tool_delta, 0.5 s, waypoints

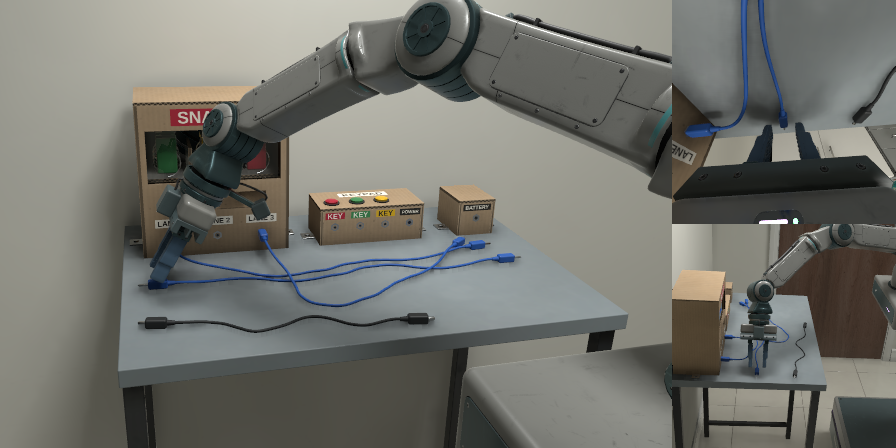R -242 408 913, -48 87 -13, 25 0 -97, 32. Camera 441, 1 34 94, 100 -3 0

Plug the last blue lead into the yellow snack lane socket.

R507500512500500501500
